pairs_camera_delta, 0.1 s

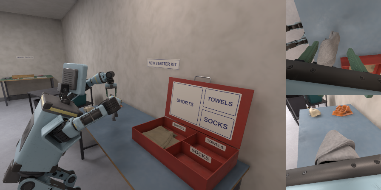R -320 107 1424, -30 17 94, 88 -32 34, 4. L -321 1 1458, 0 97 26, 95 -8 30, 75. Base. Camera 1561, 1 -97 -26

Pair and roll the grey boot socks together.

R: position x=-1 y=+0 z=+0 rotation rx=+9.7 ry=-2.9 rz=-19.8 grip=-4 | L: position x=+0 y=+0 z=+0 | base forward=+0 left=+0 turn_left=+0.0
